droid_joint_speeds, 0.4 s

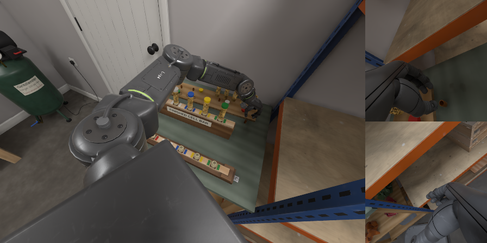R joints 110 127 -131 125 -76 57 -141, 264 -330 105, -14 87 -48, 76 -21 -62, 81, tips 13 -10 103, 18 89 104, 3 90 105, -11 90 102, -24 88 86. L joints 84 42 -109 73 104 -31 -18, 626 213 65, -1 0 -100, -77 64 0, 20, tips 12 -23 105, 20 -55 106, 5 -55 105, -8 -34 56, -18 -33 50. Torso joints 791. Base. Head 53 53. Camera 97 59 594, 36 49 -80, 80 -60 0

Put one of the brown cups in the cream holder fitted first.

[0.00, 0.00, 0.00, 0.00, 0.00, 0.00, 0.00, 0.00, 0.000, 0.000, 0.000, 0.000, 0.000, 0.000, 0.000, 0.000, 0.000, 0.000, 0.000, 0.000, 0.000, 0.000, 0.000, -0.12, -0.03, 0.04, -0.10, 0.04, 0.04, -0.11, 0.75, 0.000, 0.000, 0.000, 0.000, 0.000, 0.000, 0.000, 0.000, 0.000, 0.000, 0.000, 0.000, 0.000, 0.000, 0.000, 0.000, 0.000, 0.000, 0.000, 0.00, 0.00]
